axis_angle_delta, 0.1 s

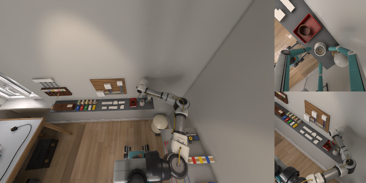R 636 -96 105, 0 0 -100, 31 -95 0, 73, tips 0 -43 199, 37 20 200, -37 22 200. Base. Camera 64 -10 1060, 59 -2 -81, -5 -100 0

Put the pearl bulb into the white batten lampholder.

position: 0.0 0.0 1.0; rotation: 0.00 0.00 1.00 28.0; gripper: 7.3; thumb: 0.0 0.0 0.0; index: 0.0 0.0 0.0; middle: 0.0 0.0 0.0
base: 0.0 0.0 0.0
